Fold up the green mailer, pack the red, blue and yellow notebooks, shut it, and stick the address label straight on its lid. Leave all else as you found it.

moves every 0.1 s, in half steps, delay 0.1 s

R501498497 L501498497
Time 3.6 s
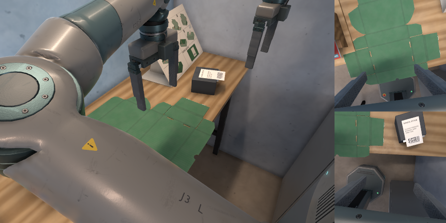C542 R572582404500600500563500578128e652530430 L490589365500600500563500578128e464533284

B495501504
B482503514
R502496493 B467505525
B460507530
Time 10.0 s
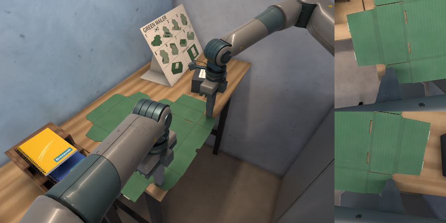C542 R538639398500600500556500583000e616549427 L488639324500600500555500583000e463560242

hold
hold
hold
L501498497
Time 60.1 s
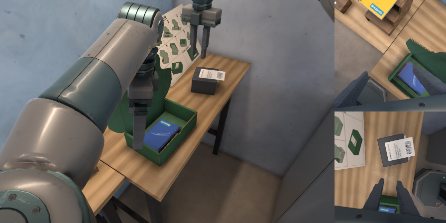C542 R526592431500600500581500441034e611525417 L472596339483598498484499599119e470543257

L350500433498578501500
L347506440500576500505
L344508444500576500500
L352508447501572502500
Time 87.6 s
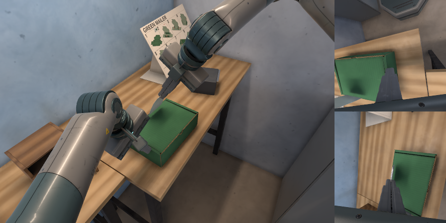C542 R492598379457585531569553450000e587522406 L479626345523592532446539426000e462570239

R495538504
R500528500
R510518492
R521520483
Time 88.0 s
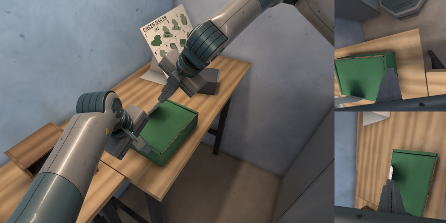C542 R491604379458585532568553449000e585525407 L479626345523592532446539426000e462570239

R532530477
R537542473
R536548476e493514503
R530552478
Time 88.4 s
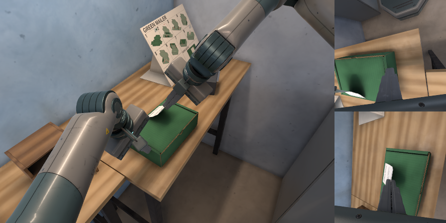C542 R496610375457585532568553449000e585527408 L479626345523592532446539426000e462570239

R521546483
R515542488
R511532494
R507526497
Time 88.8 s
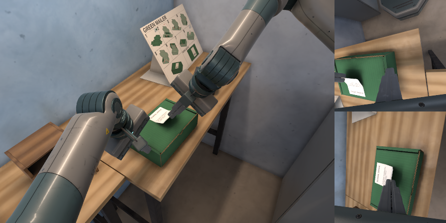C542 R499616373457585532568553449000e584528408 L479626345523592532446539426000e462570239

R504514499
R502506499500500500522
hold
R500500500
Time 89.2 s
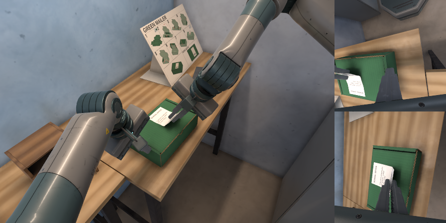C542 R500619373457585532568553450022e583530408 L479626345523592532446539426000e462570239

hold
R505498496
R533490475499500498500
R557482459496500495500e512474493
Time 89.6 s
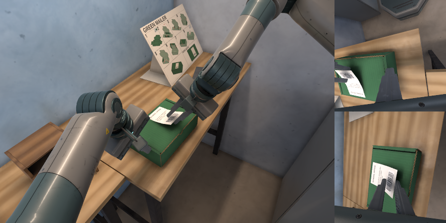C542 R500619372457585532568553450022e583531408 L479626345523592532446539426000e462570239

R536478476484500476500e514478497
R495480508469502458500
R456494536458502445500
R440506544455500442500
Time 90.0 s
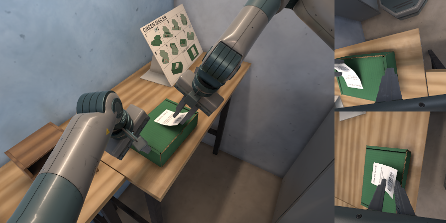C542 R503616371474594521576533443022e584529408 L479626345523592532446539426000e462570239

R443514541459498449500
R462510525472498466500
R481506512
hold
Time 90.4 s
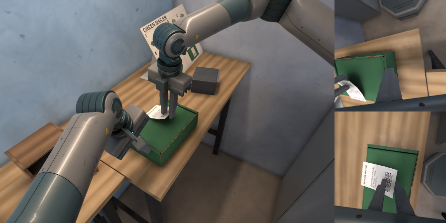C542 R495618376497600503580504441022e575537406 L479626345523592531446539426000e462570239

hold
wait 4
R501500502
hold
hold
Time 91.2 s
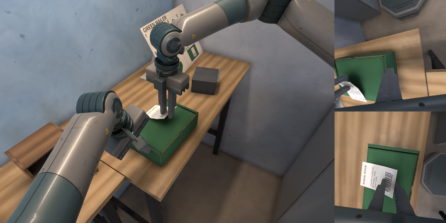C542 R495618376497600503580504441022e575537406 L479626345523592532446539426000e462570239

hold
R502498499509500514500
R502496499518500525494
R502494499527500537500
R502492499528500541494
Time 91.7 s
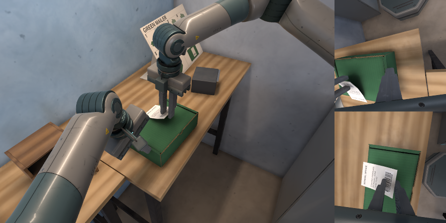C542 R495618377492599507580510441018e577536407 L479626345523592532446539426000e462570239

R502494499530500540500e528464500
R503494497530500540497
R503492497530500540500
R505492496528500539493
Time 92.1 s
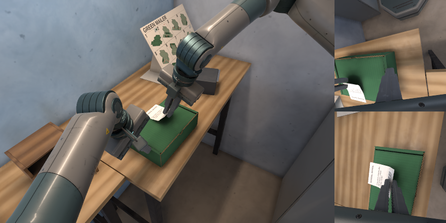C542 R495617377468591525573541446007e583529407 L479626345523592532446539426000e462570239

R505490496519500527500
R505488496510500515500
R503478497501500504500
R503472497497500499500
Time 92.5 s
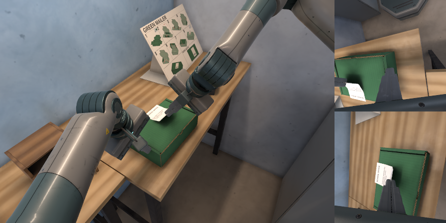C542 R496615376454582534566557451000e584527407 L479626345523592532446539426000e462570239

R507466495496500495500
R509468495495500493500
R509478495495500493500
hold
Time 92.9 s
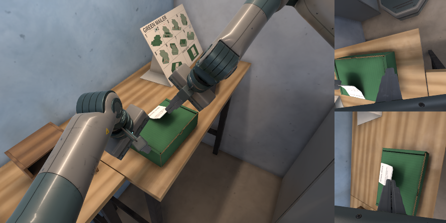C542 R497611375456584533567555450000e585525407 L479626345523592532446539426000e462570239

hold
hold
hold
R506504493 L501492497
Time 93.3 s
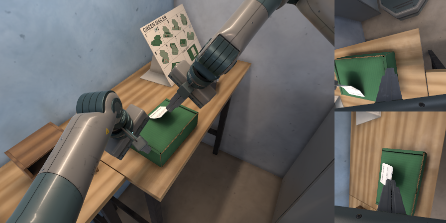C542 R497610375458585532568553449000e586524407 L479626345523592532446539426000e462570239

R510510488e492498495 L501468504497500503500
R513520484 L507442536488500509500
R514526486 L513422574482500515512
R514530491 L525438610474500521500
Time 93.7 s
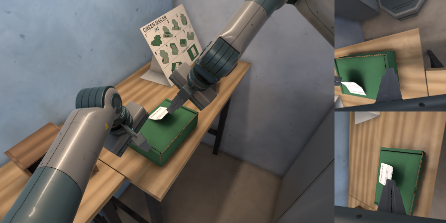C542 R498611374458585532568553449000e585524406 L479622346522593530445537425000e462567241

R513532495 L533466633469500525509
R509532496 L539490641467500525500
R507528495 L538502640467500525507
R505518496 L532520618474502523500
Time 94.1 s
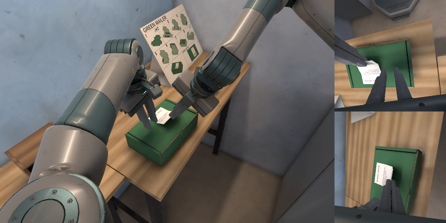C542 R500616372458585532568553449000e584526407 L483615365511598514442518421020e472556271

R503508497 L526536591481502518500
L514536553490500512500
R500500496
L500508504
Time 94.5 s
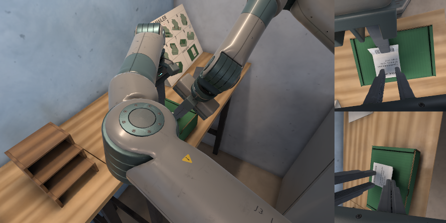C542 R500619372458585532568553449000e583528407 L488620383501600500440501420027e491556297

L499500498500500500503
hold
hold
hold
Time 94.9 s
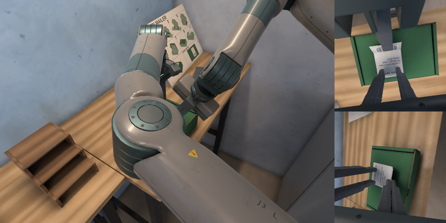C542 R500619372458585532568553449000e583528407 L487620383500600500440500420030e491556298

hold
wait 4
R500498496 L500500494
hold
hold
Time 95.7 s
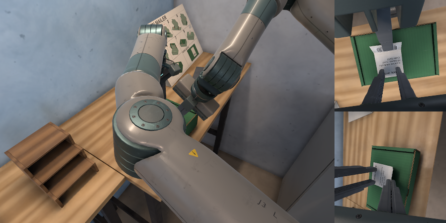C542 R500619372458585531568553449000e583528407 L487621383500600500440500420030e491556298

hold
hold
L499510498
L498522501
L498532501
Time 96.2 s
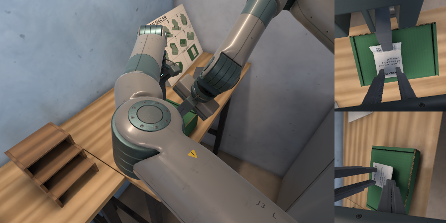C542 R500619372458585532568553449000e583528407 L487621383500600500440500420030e491556298

R500498496 L500532500
hold
L501514497
hold
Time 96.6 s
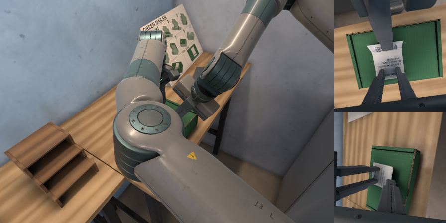C542 R500619372458585532568553449000e582528407 L487625383500600500440500420030e491558298

R500498496500500500522
hold
R500496496
hold
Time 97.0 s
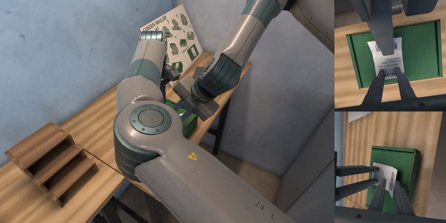C542 R500619372458585532568553449022e582528407 L487625383500600500440500420030e491558298

R503496497
R512496491
R525494482
R544488468e508482493
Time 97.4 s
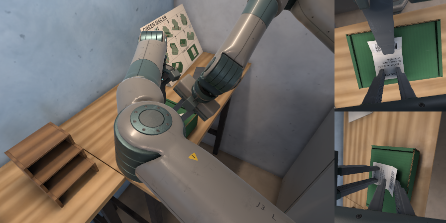C542 R501619371457585532568553449022e583528407 L487625383500600500440500420030e491558298

R561482464500500500516e517474494
R588464473e546462504
R610448492499500498518e582458520
R624436523495500493500e626462538
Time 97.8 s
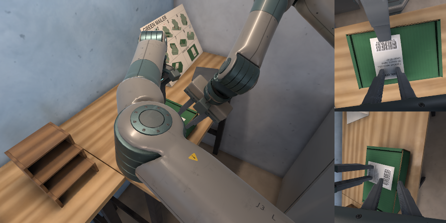C542 R510616367457585532568553449038e585524406 L487625383500600500440500420030e491559298

R627436548491500486517e656476550
R623440571485500478500e676498557
R618446586480500471517e679518554
R615450593477500468500e670534549
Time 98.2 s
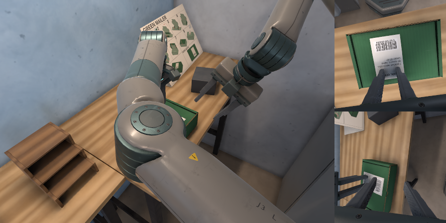C542 R530606373462588528570548447073e608519413 L487625383500600500440500420030e491559298

R605452591475500469500e649540538
R576466565483500477500
R543480535
hold
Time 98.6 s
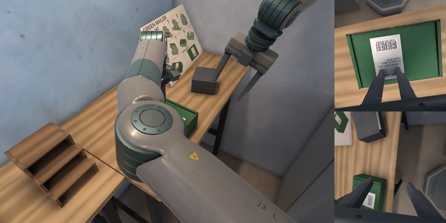C542 R547599387476596517577529443090e634524420 L487625383500600500440500420030e491559298

hold
hold
hold
hold
hold
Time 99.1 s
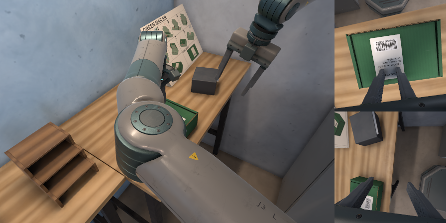C542 R549598389479596516577526443090e636525421 L487625383500600500440500420030e491558298

R496498501
hold
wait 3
L502496495
L509480490
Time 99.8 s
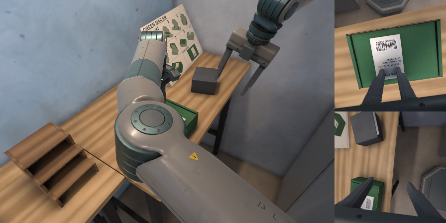C542 R549598389479596516577526442090e635525421 L487625383500600500440500420030e491558298

L533478475
L554484456
R504496494500500500500 L552508457
L532528471
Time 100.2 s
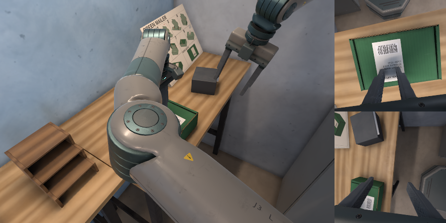C542 R548598389479596516577526442090e636525421 L492623380500600500440500420030e487556293

L512530487
hold
hold
L501510497
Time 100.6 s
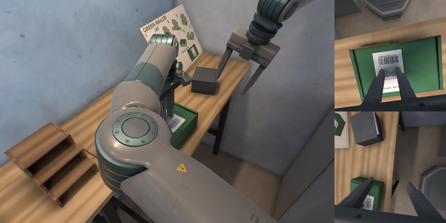C542 R549598389479597516577526442090e636525421 L495625378500600500440500420030e486557293

L503496497
L510480492
L533478475
L555482458
L550508457
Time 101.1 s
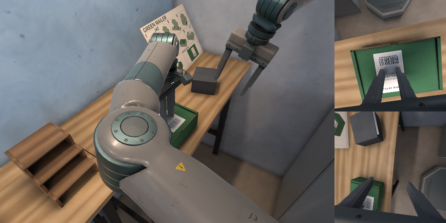C542 R548598390479597515577526442090e636525421 L497623376500600500440500420030e485555291

L532528473
L513530489500500500500
L503520497
hold
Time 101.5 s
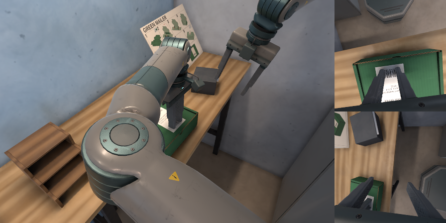C542 R549598389479597516577526442090e636525421 L502625372500600500440500420030e483556289

hold
hold
L501490497
L500464494
R499498498 L492426473499502498500
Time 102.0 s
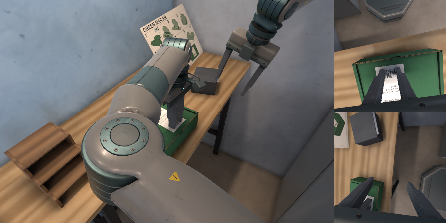C542 R549598389479597516577526442090e636525421 L502625372499600501440500420030e483556289

L484394446500506500509
L475394411500516500500
L467412384500526500523
L459432368499534498500
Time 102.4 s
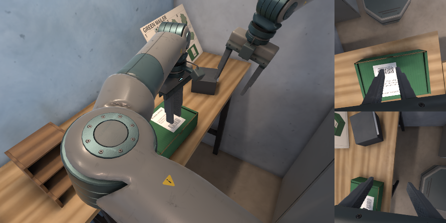C542 R549598389479597516577526442090e636525421 L500612366499600500438500422030e481548282

L456440363499536498528
L458442360499536498500
L459442359498536501515
L457442358498536501500e468480371
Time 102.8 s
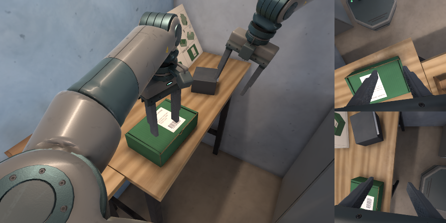C542 R548598389479597516577526442090e636525421 L494602345500600501424501435067e472544262

L460446366497536499508
L471460402497526499500
L485478444
hold
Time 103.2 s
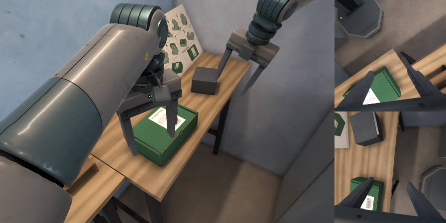C542 R548598389479597516577526442090e636525421 L487593324500600501413500451090e467541242

hold
hold
L501498497500500500500
hold
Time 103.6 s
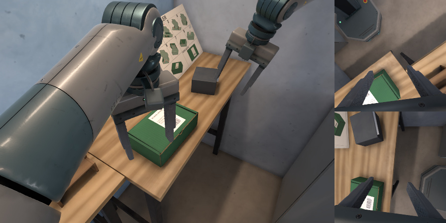C542 R548598389479597516577526442090e636525421 L486592322500600500412500453090e467540240

hold
hold
L501500497
hold
